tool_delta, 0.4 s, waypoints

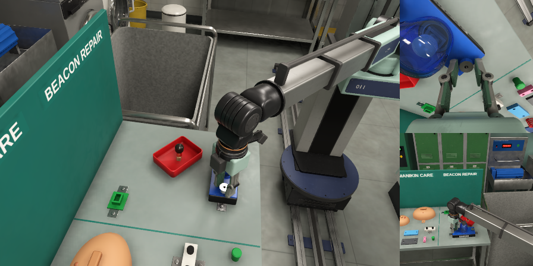R 96 597 459, 0 100 0, 62 0 -78, 30. Camera 651, 4 68 74, 100 -6 0

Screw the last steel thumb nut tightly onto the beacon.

R500500500500500375500
